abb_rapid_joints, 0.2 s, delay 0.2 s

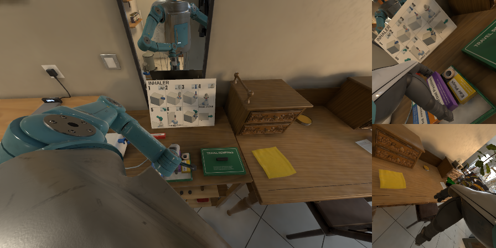R joints 27 59 -3 122 54 -91 28, 451 -370 290, 0 0 -100, 100 0 0, 96, tips 15 -12 123, 21 106 124, 4 106 125. L joints 44 58 -96 136 8 -102 131, 284 280 57, 0 0 -100, -70 -71 0, 96, tips 16 13 122, 22 -105 125, 4 -105 126. Torso joints 377. Base. Head 42 48. Camera 105 53 632, 50 45 -74, 67 -74 0
T_ROB_R: MoveAbsJ [26.7,58.8,-3.0,122.0,54.3,-90.7,28.4], vmax, fine, tool0;
T_ROB_R: g_MoveTo 96.0;
T_ROB_R: Set_thumb [15.0,-11.9,123.1];
T_ROB_R: Set_index [21.2,105.6,124.3];
T_ROB_R: Set_middle [4.0,106.2,125.3];
T_ROB_L: MoveAbsJ [44.1,58.2,-96.0,135.9,7.7,-102.4,130.7], vmax, fine, tool0;
T_ROB_L: g_MoveTo 96.0;
T_ROB_L: Set_thumb [16.3,13.3,122.2];
T_ROB_L: Set_index [21.6,-104.8,124.6];
T_ROB_L: Set_middle [4.0,-104.9,125.9];
Set_torso [376.6];
Set_base [0.0,0.0,0.0];
Set_head [42.0,47.5];

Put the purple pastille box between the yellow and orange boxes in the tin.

T_ROB_L: MoveAbsJ [43.7,57.9,-96.2,134.9,7.1,-101.9,130.8], vmax, fine, tool0;
T_ROB_L: g_MoveTo 88.4;
T_ROB_L: Set_thumb [16.1,11.0,122.8];
T_ROB_L: Set_index [21.4,-101.2,125.8];
T_ROB_L: Set_middle [4.0,-105.0,126.0];
